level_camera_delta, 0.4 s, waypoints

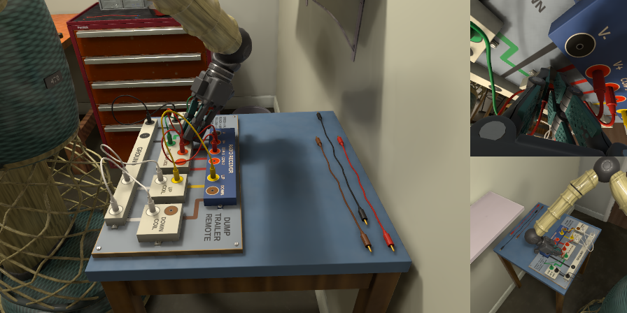R -121 439 728, -47 81 -35, 58 -1 -81, 10. Camera 493, -2 58 82, 100 3 0

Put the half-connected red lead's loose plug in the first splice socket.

R501514500500500498490
